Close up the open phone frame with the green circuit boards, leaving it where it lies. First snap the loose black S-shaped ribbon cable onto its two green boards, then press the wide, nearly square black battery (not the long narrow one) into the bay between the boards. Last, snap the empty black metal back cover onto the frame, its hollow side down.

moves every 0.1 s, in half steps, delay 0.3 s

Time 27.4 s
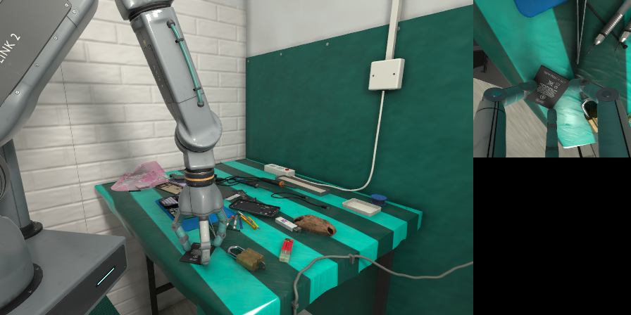C513 R476580370500600500596500472060t500464646i534519647m466519647e445447353

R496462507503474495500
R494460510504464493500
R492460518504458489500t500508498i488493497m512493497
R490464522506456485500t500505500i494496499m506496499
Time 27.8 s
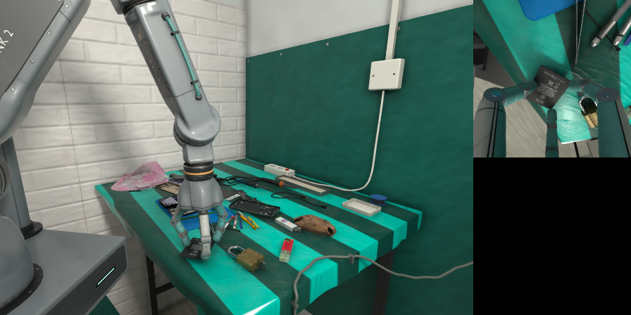C513 R476576370501600501597499476060t500464646i534519647m466519647e442445352

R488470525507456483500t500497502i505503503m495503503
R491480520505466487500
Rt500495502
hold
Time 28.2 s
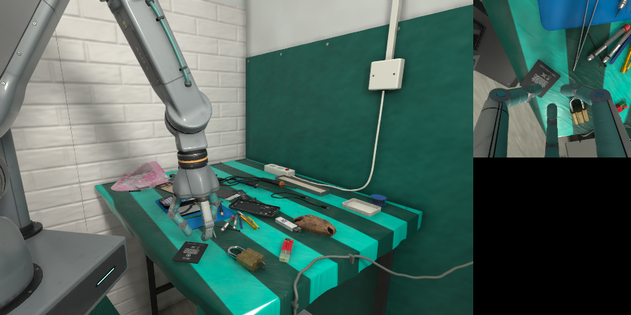C513 R475570373507600504600493498032t500474644i520511643m480511643e436441350

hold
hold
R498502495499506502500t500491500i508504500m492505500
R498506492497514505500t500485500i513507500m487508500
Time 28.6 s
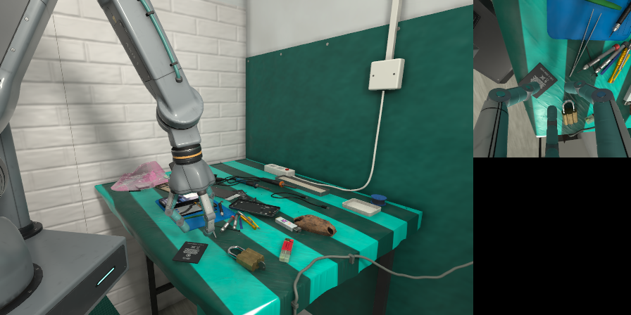C513 R474569375511599507599489509046t500469646i527515646m473515646e432439349

R497512489498518508500i512507500m488507500
R495514488498522508500
R495514488498522508500
R495514488495524509500
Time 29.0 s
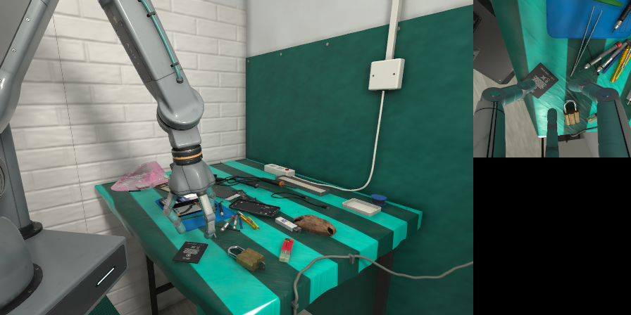C513 R474569375509599505599490506066t500458647i535520646m465520646e432440349

R495514488495524509500
R495514488495522509500
R495512488498522508500
R495510488498520508500
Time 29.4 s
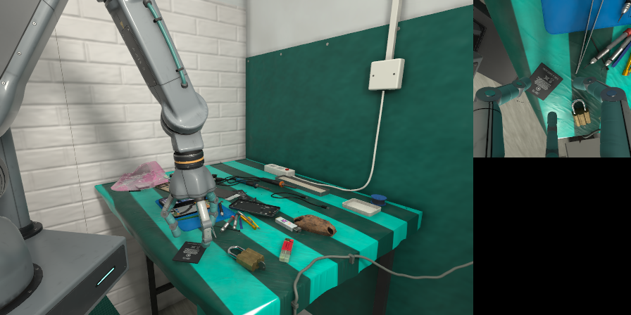C513 R473572373505600503600495493076t500454647i540523646m460523646e435441350

R496508491
R498504495498508503500
hold
hold
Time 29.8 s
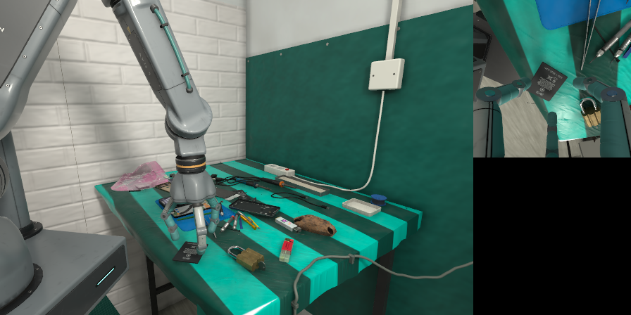C513 R472574371501600501598499482076t500454647i540523646m460523646e438442351

hold
hold
R498514499
R498530499
R498536499
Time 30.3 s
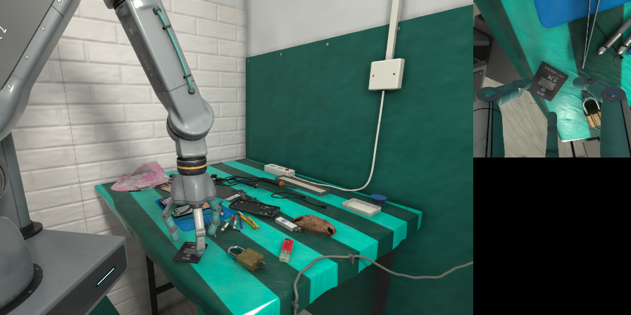C513 R472574371500600500598500480076t500454647i540523646m460523646e439443352

R498532499
R498520499
hold
hold
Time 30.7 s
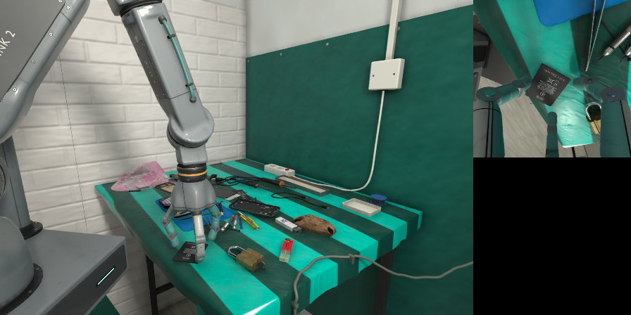C513 R472578371500600500598500480076t500454647i540523646m460523646e441445353

R499500497500502500500
hold
hold
Ri500500501
Rt500506500i495497500m505497500
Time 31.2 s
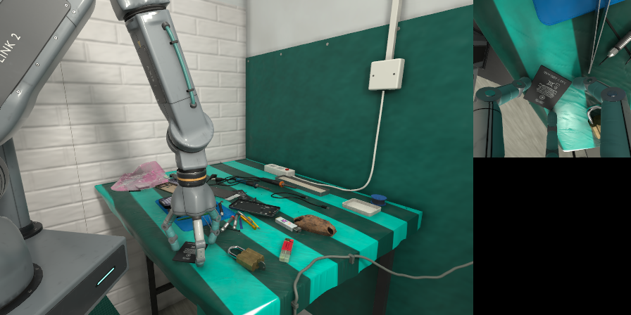C513 R472580371500600500598500480076t500454647i540523646m460523646e443446354

Rt500512500i489494500m510494500
Rt500512500m510494500
Rt500501500i499500500m501499500
Rt500505499i494497499m506496499
R500504500t500508498i490494498m510494498
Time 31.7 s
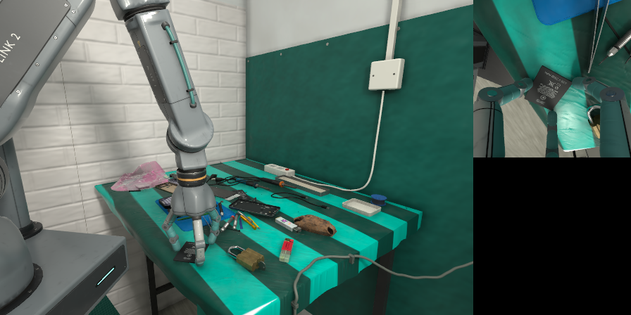C513 R472580371500600500598500479069t500459647i538521646m463522646e443446354

Rt500509498i489493497m511493497
Rt500508498i488493497m512493497
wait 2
R498496499
R498486499500498500500
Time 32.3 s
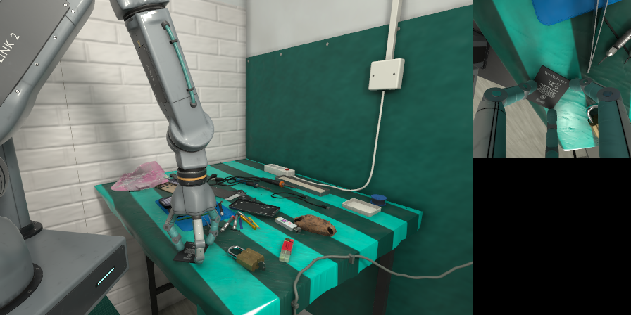C513 R472580371500600500598500479060t500464646i534520646m466519646e443446354

R498476499501492498500
R499466502502484497500
R496460507503474495500
R495458513504464493500
R491458520506456490500
R491462525507454488500
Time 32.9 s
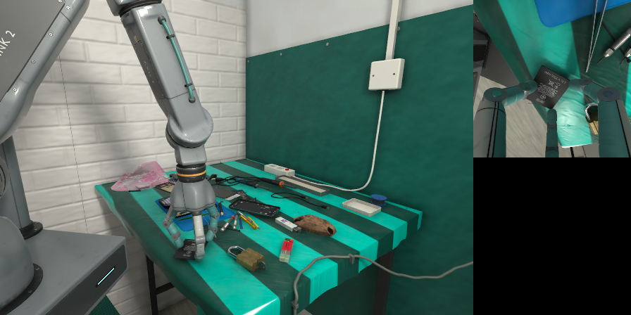C513 R472577371501600500598499482060t500464646i535519646m466519646e441444353

R490466529506452485500
R488470533507452483500
R489474535508452482500
R486478536508454482500
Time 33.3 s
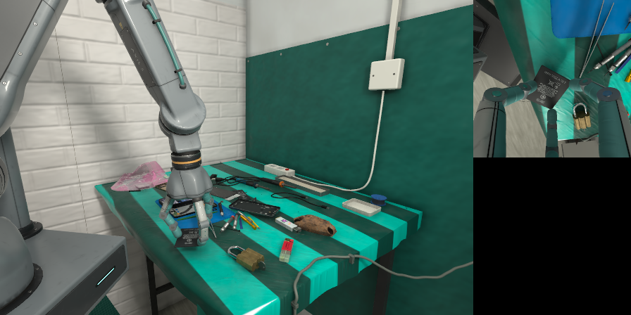C513 R471571374506600503600494504060t500464646i535519646m466519646e434441351

R487480539506454481500
R486482540506454481500
R485484542505452482500
R486486545503450483500
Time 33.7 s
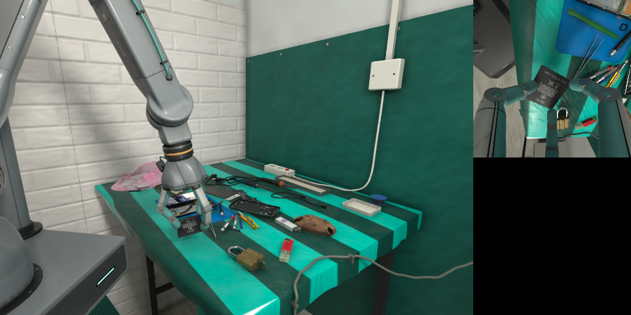C513 R469567380513599510595485529060t500464646i535519646m466519646e428438350

R487488548501450487500
R486490549497450489500
R486492549496450491500
R486494549497450489500
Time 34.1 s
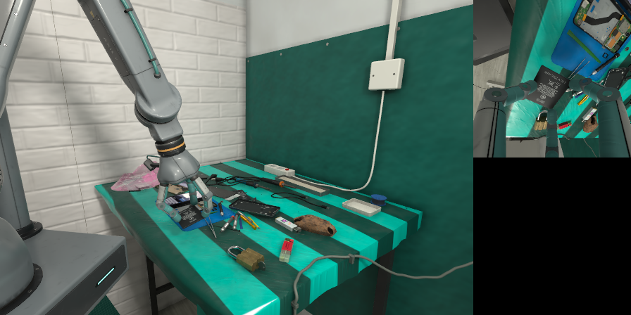C513 R468564387520597516582475551060t500464646i535519646m466519646e424437350

R483496550497450489500
R483496550497450489500
R485498551494450490500
R487498552494450490500
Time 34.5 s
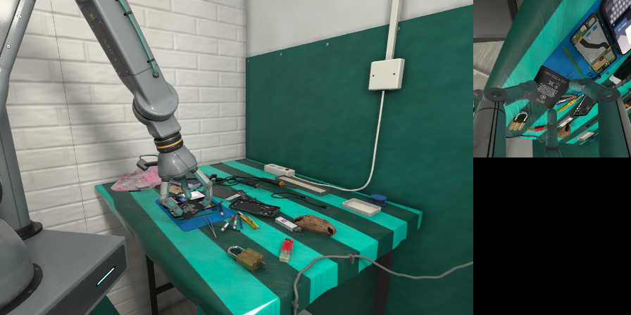C513 R466563394520596520566472570060t500464646i535519646m466519646e422437352

R485500551494450490500
R486502549493450492500
R486506549491452492500
R486506549490452494500
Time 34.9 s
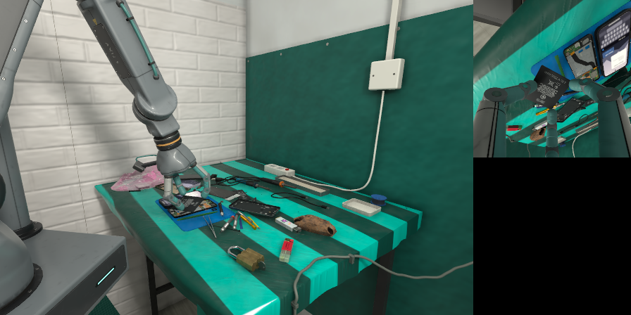C513 R463563403520595523539470587060t500464646i535519646m466519646e422438356

R487508548489452496500
R488510546486450497500
R489512544484452500500
R490514542480452503500
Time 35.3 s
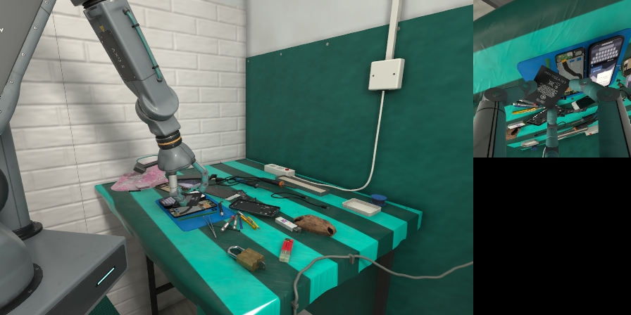C513 R461564411518595524513474596060t500464646i535519646m466519646e422440360

R491514541479454504500
R490518538478454506500
R492520535480454507500
R493524533480454507500
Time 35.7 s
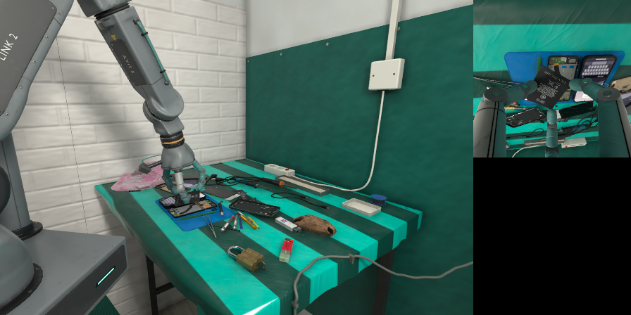C513 R459566419513597519487482598060t500464646i535519646m466519646e424443367

R493528528482454508500
R493532524482456508500
R496530516484462507500
R499526511488468505500
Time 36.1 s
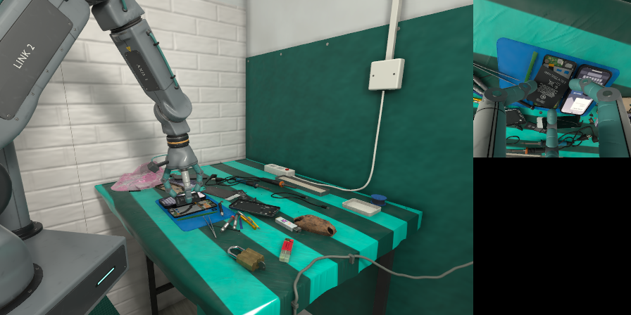C513 R457569424506599510463493593060t500464646i535519646m466519646e426447374

R500516504
hold
hold
R498500499500498500500
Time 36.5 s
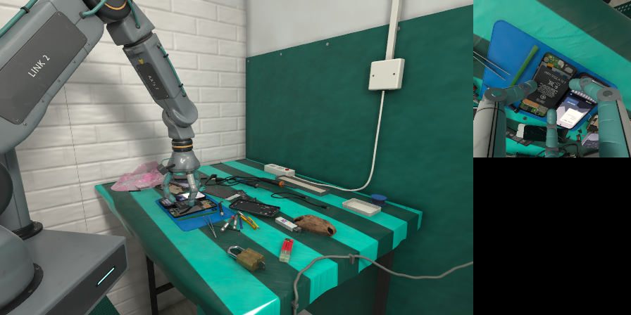C513 R456574428501600501444499583060t500464646i535519646m466519646e429453381

hold
hold
R500504500
R500510500
